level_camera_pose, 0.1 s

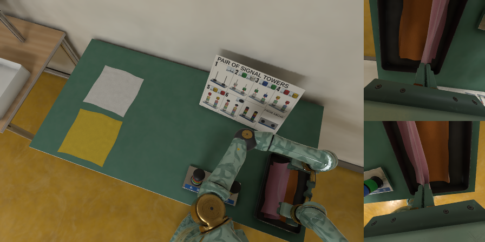R 416 1083 -5, -14 99 6, 93 16 -34, 3. L 490 1084 185, -16 99 5, -92 -16 35, 2. Base. Camera 2005, 0 94 35, 100 0 0
R604771249486599506593516466003 L623771296484599505408484535002 B500500500

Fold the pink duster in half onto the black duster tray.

R606772248484598507592518466002 L624772296482598507408481535003
